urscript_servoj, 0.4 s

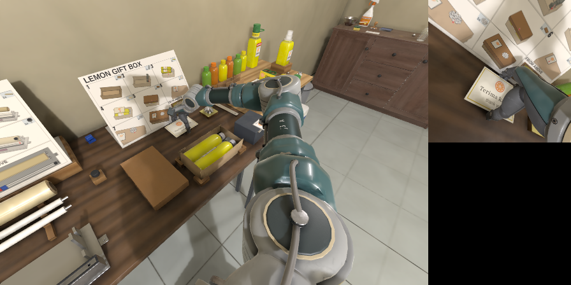R joints 84 73 -104 73 82 -33 18, 586 -527 16, 1 -1 -100, 98 -20 2, 92, tips 15 -7 124, 24 100 125, 7 100 125, -10 40 66, -21 39 60. Torso joints 636. Base. Head -56 45. Camera 98 -73 559, 39 -58 -71, -83 -55 0
servoj([1.4628, 1.2825, -1.8178, 1.2663, 1.4258, -0.5822, 0.3206])
rq_move(11)
set_thumb([0.015, -0.007, 0.124])
set_index([0.024, 0.100, 0.125])
set_middle([0.007, 0.100, 0.125])
set_ring([-0.010, 0.040, 0.066])
set_little([-0.021, 0.039, 0.060])
set_torso([0.636])
set_base([0.000, 0.000, 0.0000])
set_head([-0.9834, 0.7899])

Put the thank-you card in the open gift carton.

servoj([1.4781, 1.2913, -1.8090, 1.2786, 1.4215, -0.6054, 0.3198])
rq_move(51)
set_thumb([0.015, 0.002, 0.126])
set_index([0.024, 0.098, 0.126])
set_middle([0.007, 0.100, 0.126])
set_ring([-0.010, 0.040, 0.062])
set_little([-0.020, 0.040, 0.055])
set_base([0.000, 0.000, -0.0004])
set_head([-0.9809, 0.7900])
